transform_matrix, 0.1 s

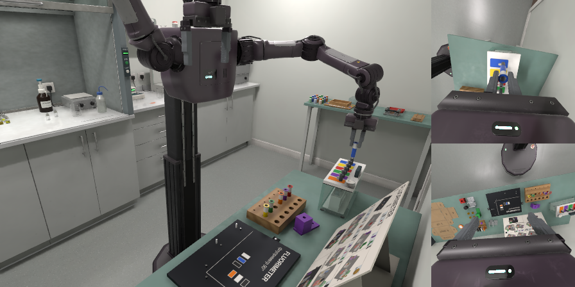R 392 -266 587, 0 0 -100, 0 100 0, 110. L 565 403 233, 0 1 -100, 98 18 0, 20. Base. Camera 904 -712 639, -68 63 -38, 68 74 2
right matrix: -1.000 0.000 -0.001 0.392 0.000 1.000 0.001 -0.266 0.001 0.001 -1.000 0.587; gripper: 0.110
left matrix: -0.177 0.984 0.000 0.565 0.984 0.177 0.010 0.403 0.010 0.002 -1.000 0.233; gripper: 0.020
base: 0.000 0.000 0.000

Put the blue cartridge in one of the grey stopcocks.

right matrix: -1.000 0.000 0.000 0.391 0.000 1.000 0.002 -0.266 0.000 0.002 -1.000 0.587
left matrix: -0.177 0.984 0.001 0.564 0.984 0.177 0.010 0.402 0.009 0.002 -1.000 0.223; gripper: 0.011
